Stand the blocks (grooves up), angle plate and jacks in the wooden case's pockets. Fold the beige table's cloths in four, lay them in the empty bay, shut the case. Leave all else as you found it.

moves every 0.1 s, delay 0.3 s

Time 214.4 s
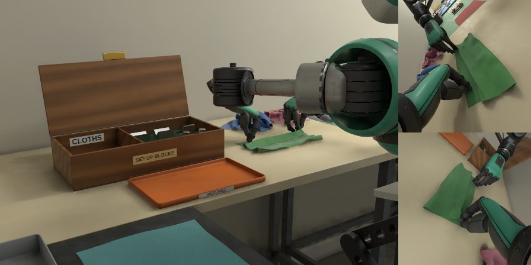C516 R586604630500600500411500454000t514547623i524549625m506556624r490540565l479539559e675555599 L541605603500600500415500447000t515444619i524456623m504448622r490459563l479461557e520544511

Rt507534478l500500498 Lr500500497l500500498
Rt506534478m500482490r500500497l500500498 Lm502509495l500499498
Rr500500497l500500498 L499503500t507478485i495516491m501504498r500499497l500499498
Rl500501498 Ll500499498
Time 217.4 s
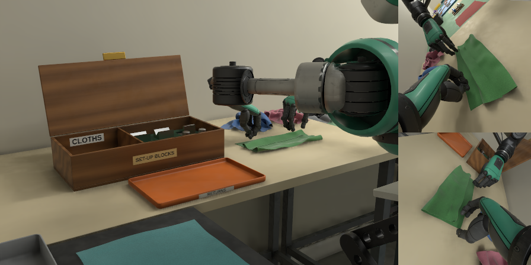C516 R585600629500600500411500454039t515520624i524573626m506574626r490541565l479539559e675554599 L542603603500600500415500447000t516440613i522453617m505452614r490460565l479460558e520543511

Lt496542510i506474509m500477511
L500502500t495541510i506474510m499477511
L500503500t495539509i507472510
L500504500i508470511
L500504500t494538508i508469511
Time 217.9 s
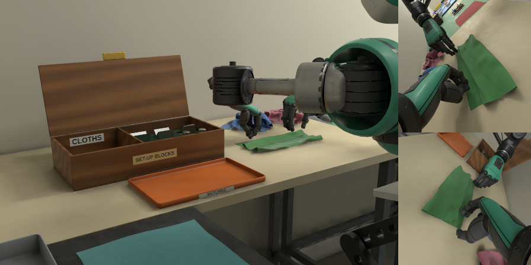C516 R585600629500600500411500454040t515519624i523574626m506575626r490540566l479539559e675554599 L542603603500600500415500447000t516442612i522455617m505451613r490460566l478461560e520543511

L500505499i509468511m498476512
L500505499t497520503i502486502m501486505
Li498492499
Lt502502502i496493498
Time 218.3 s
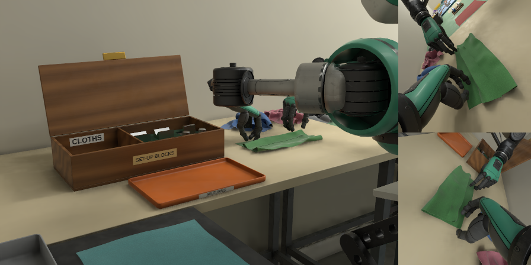C516 R585600629500600500411500454040t515519624i523574626m506575626r490540566l479539559e675554599 L542604603500600500415500447024t511471620i528432627m504433623r490460566l478461560e521544511

L500505500i495494497
Lt502499501i495496497m501500500
L500504500t502499501
Lt502499501i498500499m501500501
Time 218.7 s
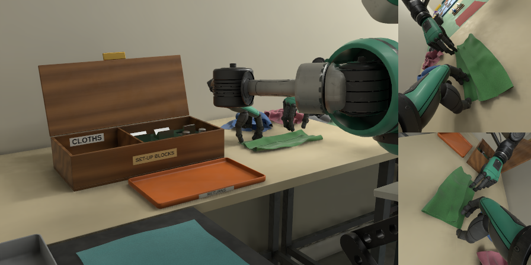C516 R585600629500600500411500454040t515519624i523574626m506575626r490540566l479539559e675554599 L542604603501600500415501447042t511482622i526425626m505425625r490460566l478461560e520545511

Lt502497500i501500501m500501500
Lt502487498i502505501m500505499r500500498l501499498
Lt503478495i501510500m500510497r500500497
Lt502479495i500511499m500510497l501499497
Lt502489498m500507499r500500497
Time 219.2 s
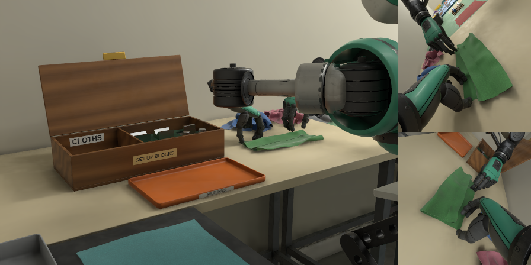C516 R585600629500600500411500454040t515519624i523574626m506575626r490540566l479539559e675554599 L542604603500600500415500447042t513481623i522423624m506426625r490460566l478461560e520545511

Lt500501502i500504500m500502501r500500497l501500498
L499504499t500506504i500501501m500500502r500500497l500500498
Lt499507503r500500497l500500498
Lt500505502l500500498
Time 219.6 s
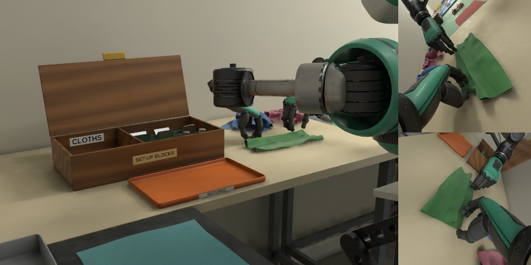C516 R585600629500600500411500454040t515519624i523574626m506575626r490540566l479539559e675554599 L542604603500600500415500447010t516459619i523432624m506436622r490460563l479460557e521545511

L499505499t500504501m500500501
Lt500507502i501498501m500497501r500500502l500500502
Lt500510502i501497501m500494501l500500503
L499505499t500510502i501496501r500499505l500501503
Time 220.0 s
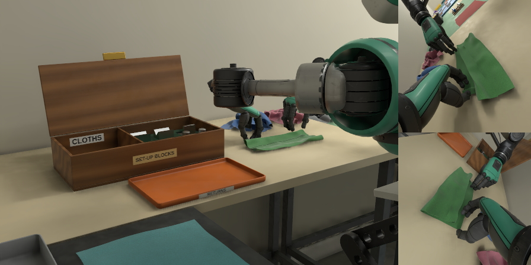C516 R585600629500600500411500454040t515519624i523574626m506575626r490540566l479539559e675554599 L542604603500600500415500447015t515465622i523434624m506436624r490460560l479460554e521545511

Lt500511502i500496501m501495501l500500502
Lt500510501i500495501m501496501r500499503l500500502
Lt500510501m501496501r500500502
L499505499t500509501i500496501l500500502
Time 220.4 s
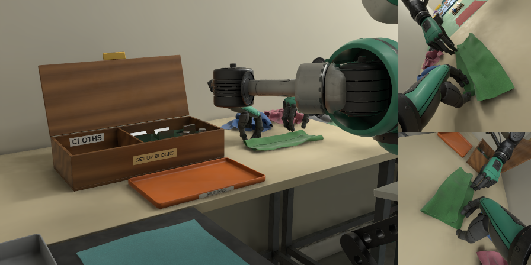C516 R585600629500600500411500454040t515519624i523574626m506575626r490540566l479539559e675554599 L542604603500600500415500447022t515470623i524433625m506432625r490460562l478460556e521545511

Lt500498500i500499500m500501500
Lt501489498i500504499m499505499r500500499l501500500
Lt502481496i500508498m499508498r500500497l501500497
Lt502478494i499510498m499510497
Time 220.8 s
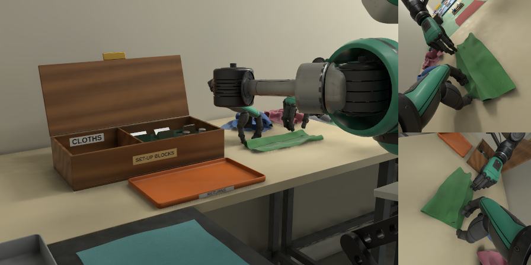C516 R585600629500600500411500454040t515519624i523574626m506575626r490540566l479539559e675554599 L542604603500600500415500447033t515477624i523431625m507429625r490460566l478461558e521545511

Lt502479493i499510498m500510497r500500497
Lt501488496i499507499r500500497l501500498
Li500505499m500505499l501499498
L500504499t500500501i500503500m500501500r500500497l500499498
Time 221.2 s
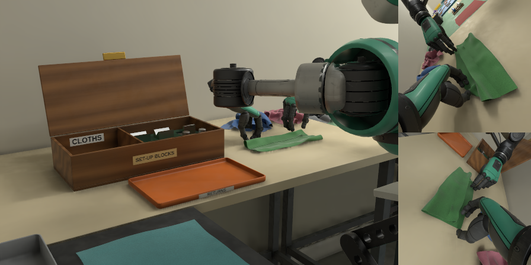C516 R585600629500600500411500454040t515519624i523574626m506575626r490540566l479539559e675554599 L542604603500600500415500447009t516461621i523437624m506437623r490460563l479461557e521545511

Lt499504503i500501501m500499502r500500497l500500498
Lt499506503i500500501m500498502l500500498
L499505499t499507503i500499501m500498502r499499498l500499498
Lt499506503
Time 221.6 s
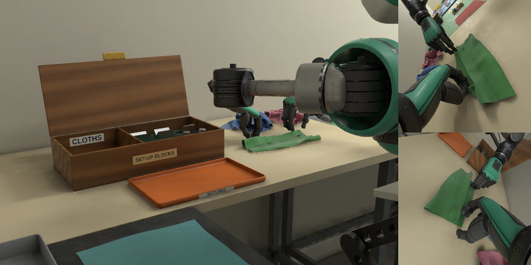C516 R585600629500600500411500454040t515519624i523574626m506575626r490540566l479539559e675554599 L542605603500600500415500447000t517452618i523442623m506443622r491460560l479460554e521545511

Lt500506503i501498501m500498501r499498500l500499500
Lt500507502i501497501r500499501l500500501
Lt500507502r500500503l500501502
Lr500501503l500501503
Lt500507502i500497501m500498501r500501503l501501503
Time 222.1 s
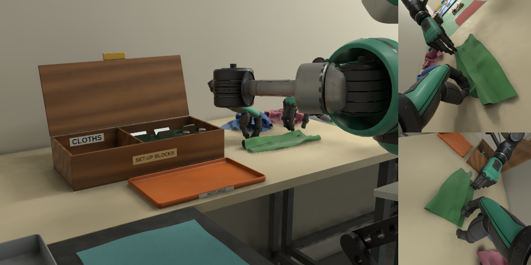C516 R585600629500600500411500454040t515519624i523574626m506575626r490540566l479539559e675554599 L542604603500600500415500447000t516456621i523443624m506441624r490458558l479459552e521545511

R500499500t500498500i500502500m500502500 L499505499
R500496500 L499502499t500511503i501494502m500494502r500500502l500500502
R500492500 L499496499t500518503i501487502m500488502r500500502l500500502
R501488499500502499500 L500487498t500522502i501483501m500484501r500501503
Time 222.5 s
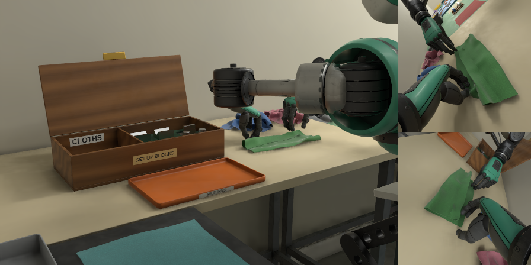C516 R585600629500600500411500454040t515519624i523574626m506575626r490540566l479539559e675554599 L542604603500600500415500447002t515458621i523442624m506441624r490459561l479460556e521545511

R502487497500504499500 L501479498500499500500t500518501i500487500r500501503l500500502
R503490494500509500500 L502480495500494500500t500509500r500500502
R503495492500513501500 L503487493500488500500
R503499492500516500500 L504495492499484500500l501501501
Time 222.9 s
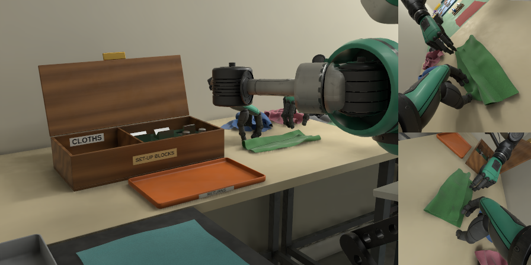C516 R586597629501600500411501455044t515517624i524576626m506577626r490540566l479539559e676553599 L542601603500600500415500447035t515477624i524428625m506428626r490460564l478460558e520544511

R503500493500517500500 L505497493500483499500
R503500493500517500500 L505498493500483499500e491489483
R504500492500516500500 L505499492500483499500e492487484
R504499492500516500500 L505498492500482500500
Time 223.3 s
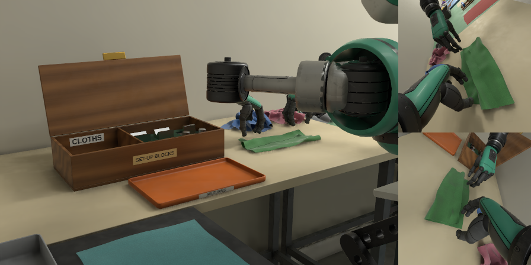C516 R587595626501600500404500472044t515517624i524576626m506577626r490540566l479539559e682552599 L543597601499600499425499434044t515483624i524424625m506424625r490460566l479461559e517540505

R504499492500516500500e516493498 L505499491500482500500
R503499492500516500500 L505499492500483500500
R503499492500516500500 L505500492500483500500
R503499493500517500500 L506499492500483500500
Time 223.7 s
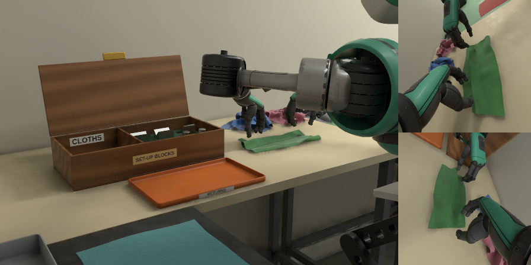C516 R588595624500600500400500495044t515517624i524576626m506577626r490540566l479539559e689551598 L545596598500600499443500418044t515483624i524424625m506424625r490460566l479461560e513536499

R504499493500517500500 L506498492500482500500
R504499493500516500500 L506498492500482499500
R504499493500516500500 L505499492500482499500e501488497
R503499492500517500500 L505500492499482500500e501488497
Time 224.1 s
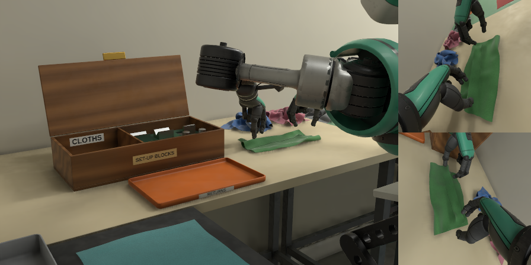C516 R589595621500600500402500518044t515517624i524576626m506577626r490540566l479539559e694549597 L547596594500600500465500407044t515483624i524424625m506424625r490460566l479461560e512531494

R503499492500517500500 L505500492499483500500e502490500
R504500493500516500500 L506499492499483500500
R504499493500516500500 L505499492500482500500
R503499492500516500500 L505500492500482500500
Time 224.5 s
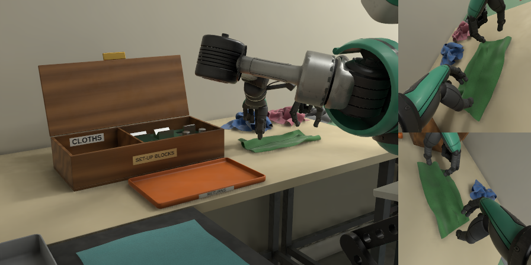C516 R591594617500600500408500540044t515517624i524576626m506577626r490540566l479539559e697548596 L549596591500600500489500401044t515483624i524424625m506424625r490460566l479461560e512526492

R503499492500517499500 L505499492500482500500
R503499492500517499500 L506499492499482500500
R503499493500516500500 L505499492499482500500
R503499493500516500500 L505499493500483500500e504496508
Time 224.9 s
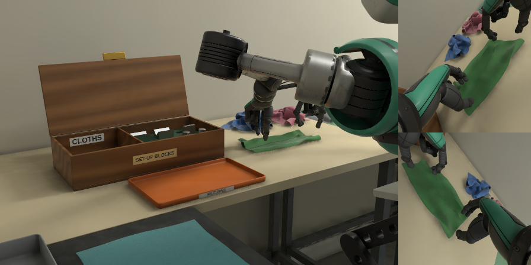C516 R592594615500600500419500559044t515517624i524576626m506577626r490540566l479539559e698548596 L551596588500600500513500401044t515483624i524424625m506424625r490460566l479461560e512524492

R504500493500516500500 L506499493500483500500e504494508
R503500493501514499500 L505499493500485500500
R502499495501511499500 L504500494499488500500
R501499496500507500500 L502500496499492500500
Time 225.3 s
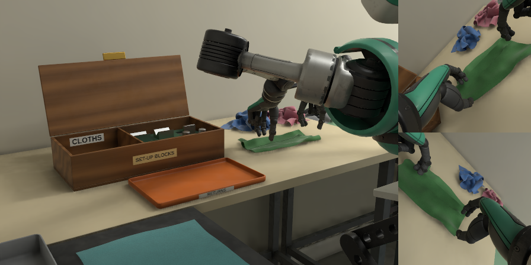C516 R594594612500600499435500576044t515517624i524576626m506577626r490540566l479539559e696549597 L553595585500600500537500407044t515483624i524424625m506424625r490460566l479461560e513524494

R501500498499504500500 L502500498499495500500
R501500499 L501500499500498500500
R500500499500501499500
hold
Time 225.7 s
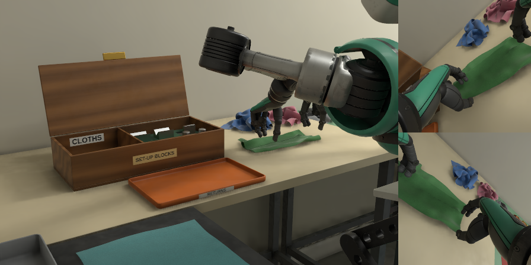C516 R594594610500600500446500584044t515517624i524576626m506577626r490540566l479539559e694549597 L554595583501600500551500414044t515483624i524424625m506424625r490460566l479461560e515523497

R500500500
hold
hold
R500500500t500503500i500497500m500497500 L500500500500501500500t500497500i500502500m500503500
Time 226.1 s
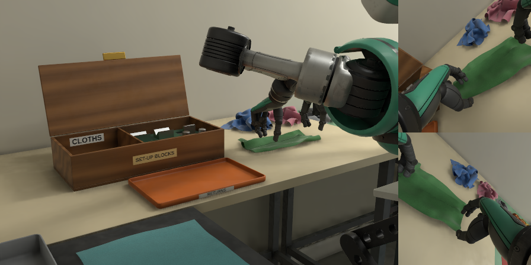C516 R594594610500600500448501585044t515517624i524576626m506577626r490540566l479539559e693549597 L554595583501600500552500415044t515483624i524424625m506424625r490460566l479461560e515523497

R499502499500499500500t501505499m500497499 L499501499500502500500i500501500m500501500
R498504499500497500500t501516497i500492499m500492498r500500498l500500498e501499500 L497503499500503500500t500488498i499506499m500505498r500500498l500500498
R497506498500497500500t500502500i500498500m500498500r499500500l501500500e501498501 L495505498500505500500t500497500i500503500m500502500r500500501l500500501
R497507499500497500500t501510499i500494499m500494499r500500498l500500499 L494506498500505500500t500491499i500504500m500505499r500500499l500500499
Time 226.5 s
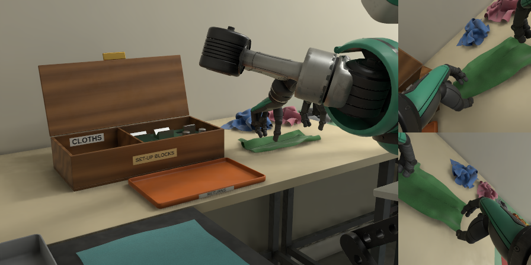C516 R594594610500600500448501585041t515519624i523574626m506575626r490540566l479539559e693549597 L554595583501600500551500414042t515482624i524425625m506425625r490460566l479461560e515523497

R497508498500497500500t500494502i500502501m500501501r500500501l500500501 L494506498500506500500t500503501i501500501m500500501r500500501l500500501
R498508499500497500500i500502500 L495505498500506500500
R498509498500498501500m500503501 L496507498500505500500i500499500
R499509499 L497510498500503500500
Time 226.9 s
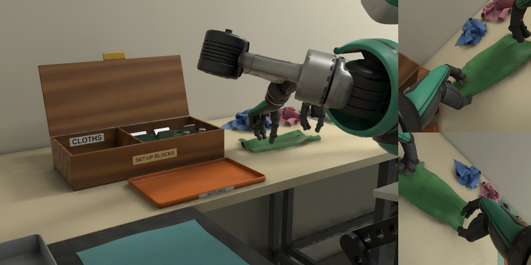C516 R593597609501600500444501583026t515528623i524569625m506569624r490540565l479539559e693549598 L553598582501600500546500411030t515474624i524429625m506429624r490460565l479461559e513524495

R500509499500499500500 L498512499500502500500
R500507500 L499510500e500501501
R500505500 L500507500
L500503500
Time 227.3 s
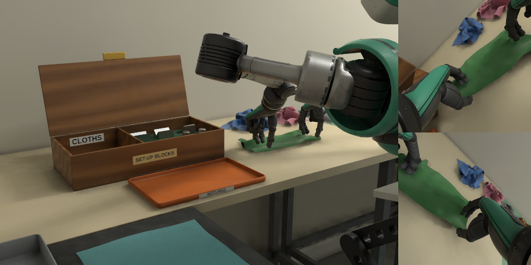C516 R593600609500600500442500582035t515522625i524572625m506572625r490540566l478539559e693551597 L551601582501600499540499408035t515478624i524428625m506428625r490460566l479461560e512526493

hold
hold
hold
R500500500 L500500500
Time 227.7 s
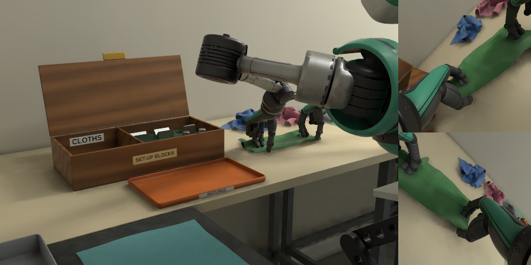C516 R593602609500600500442500581035t515522625i524572625m506572625r490540566l478539559e693551597 L551603582501600500540499408035t515478624i524428625m506428625r490460566l479461560e512526493

R500502500 L500502500
R500503500 L500503500
R500503500 L500504500
R500503500 L500504500
R500504500 L500504499m501499501
R500504500
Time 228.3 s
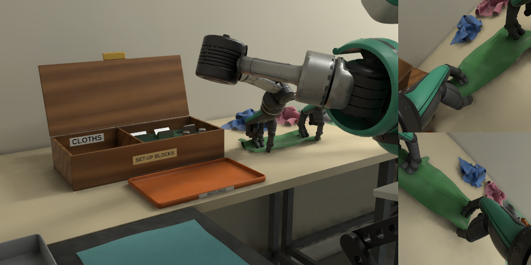C516 R593603609500600500442500581035t515522625i524572625m506572625r490540566l478539559e693552597 L551604582500600500540500408034t515478624i524428625m506429625r490460566l479461560e512527493

R500505500
Li500499501m500498501
hold
R501503499t500503500 Lt500499500m500499500
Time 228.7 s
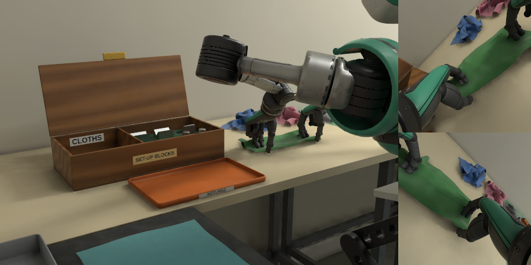C516 R593604609500600500442500581034t515522625i524571625m506572625r490540566l478539559e693552597 L551604582500600501540500408034t515478624i524429625m507429625r490460566l479461560e512527493

Rt500512498i500497500m500497500r500500499l501500499 Lt500491498i500503499m500504499r500500499l500500499
R500504500t501521495i499492499m500492498r500500497l501500497 Lt500498500i500503500m500502500r500500501l501500500
R500504500t502524493i499488498m500489497 Lt500494499i500504499m500502500r500500499
Rt501515495i499491498r500500497 Lt501487497i499508499m500506499r500500498l500500498
Rt500502499i500496499m500497500r500500497l501500498 Lt500500501i500501500m500500501r500499500l500500501
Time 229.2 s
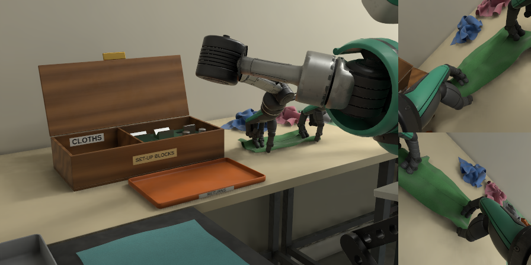C516 R593604609500600501442499581031t515526624i524571625m506571625r490540566l479539559e693552597 L551604582500600501540501408032t515476624i524429625m506429625r490460566l478461559e512527493

Rt499498501i500498500m500499501l501500498 Lt500495499i500504500m500503500r500500499l500500499
Rt499496502i500500501m500501501r500500497l500500498 Lt501486495i499508498m499508497r500499498l500499498
R501503500t499496502m500501501r500500497l500500498 Lt502477492i499512497m499512496r500500497l501500497
Rt499495502l500500498 Lt502484494i499509497m500509497r500500497l501499497
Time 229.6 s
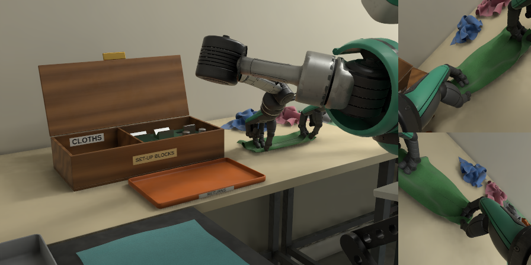C516 R592604609500600500442500581002t517545619i523562623m506561622r490540562l479539556e693552597 L551604582500600501540500408017t516466622i523434624m506434624r490460565l479461558e512527493

Rt500501500i500498500m500499500r500501498l500501498 Lt501489495i499508498m500507498r500500497
Rt501507498i500496499m500496499 L500503500t501494498r500500497l500500498
Rt502516494i499492498m500493498l500501499 Lt498515507i501494503m500494504r500500505l500501504
Rt502520491i499489496m499491496r500501499l500501499 Lt499511507i501497503m501497505
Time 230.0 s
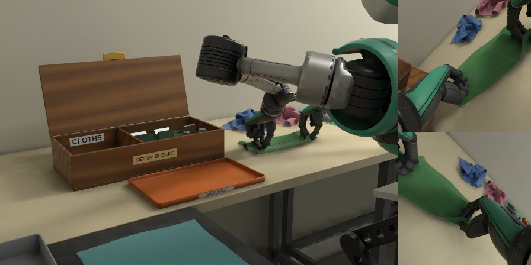C516 R592604609500600500441500581006t516540622i523561624m506561623r490540559l479539553e693552597 L551605582501600500540500408000t517451618i523443623m506444621r490459562l479460556e512527493

R500504500t502518492i499490497m499491497 Lt499508505i501498502m501498503
Rt502517492i499490497l500501499 L500504499t500500502i501500502m500502502
Rt502518492i498489497m500491497r499501499 Lt499498501i501502501m500503501
R501504500t502519491i498489496m500491496 Lm500504501
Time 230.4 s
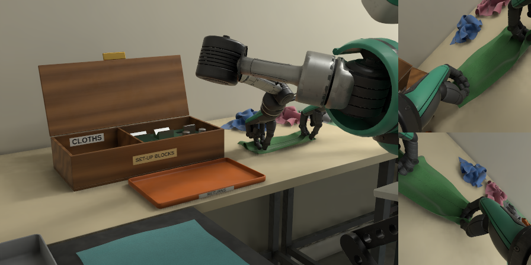C516 R593604609500600500441500581000t517545620i523559623m506558623r490541558l478541552e693552597 L551604582500600500540500408001t515459623i523443624m506443624r490460565l479461558e512527493

Ri498488496m500491496r499501499 L500505499t500496500i500504500m500504500
Rt502520490m500490496r500501499 L500504499t500496500i500504500m500505500
Ri499487496 Lt500495500i500504500m500501500
Li500505500
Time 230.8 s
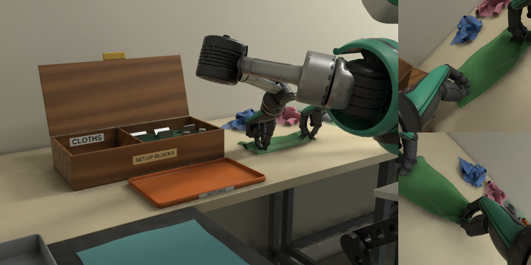C516 R592604609500600500441500581000t517545621i523558624m506556623r490542556l478542551e693552597 L551604582500600501540500408000t515458624i524445625m506446625r490459566l479461559e512527493

R501504500m499490495 Li500505499m500499500
Rt501522489i497487495 Lt500490497i499504499m500503499
R500504500m499490495 L500504500t502479492i497508496m499509496r500500497l500500498
R500503500 Lt503468485i495513493m498514492
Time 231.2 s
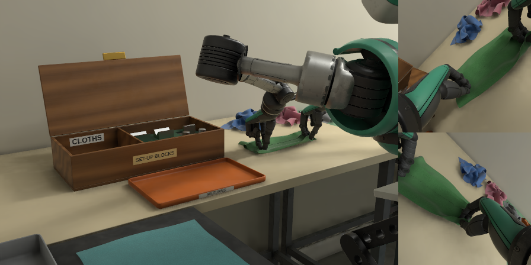C516 R593604609500600500441500581000t517545621i524558624m507556623r490543556l478542551e693552597 L551604582500600500540500408000t515456626i524448626m506448625r490459566l479461559e512527493

L500503500t504468484i495514493m498515492r500500497l501500497
Rm499490495 Lm498514492r500500497
Ll501499497
Li499518492r500500497
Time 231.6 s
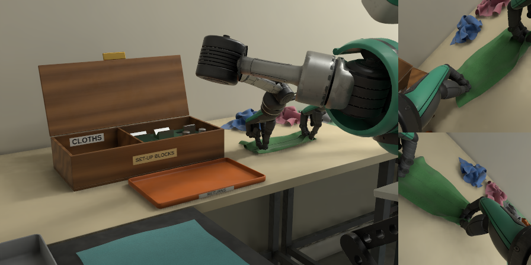C516 R592604609500600500441500581000t517545621i522558624m506556623r490543556l478542551e693552597 L551604582501600500540500408000t516451624i524450625m507449625r490459564l479461558e512527494

Lr500500497l500500498
Ll500500498
Lr499499497l500500498
Ll500499498
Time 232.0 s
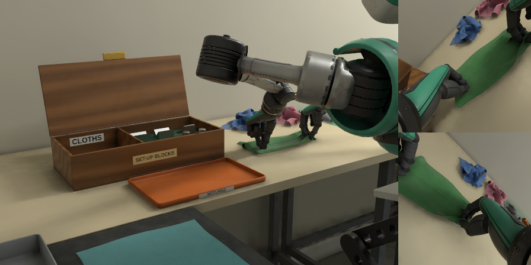C516 R592604609500600500441500581000t517545621i522558625m505555623r490543556l478542551e693552597 L551604582501600500539500408000t514451624i520446626m505452624r491460561l479460555e512527494

hold
L500503499r500499499l500499499
Lr500499499l500499499
Lr500499499
Lr500499499
Lr500499499
hold
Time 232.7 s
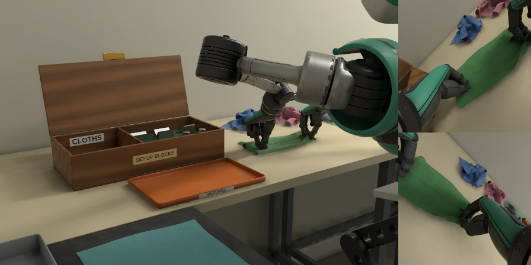C516 R592604609500600500441500581000t517545621i522558624m505555623r490543556l478542551e693552597 L551604582501600500540500408000t515449623i524449625m505451624r490458556l478458551e512527493

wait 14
L500502499t504476487i496513494m500510494r500500501
R501501501 L500501499t502496497i500498499m501497499r500501502l500500502
R501499501 L500499500t500521501i502481501m501481501r500502506l501502507
R501496501i499486495 L500496500t500529502i501479500m500477502r500503507l501502505
R501492501 L500493500t500527502i499479499m500481501r500501507l500501503
R501489500 L500490499500500501500t499519500i498487499m500488500l500500502
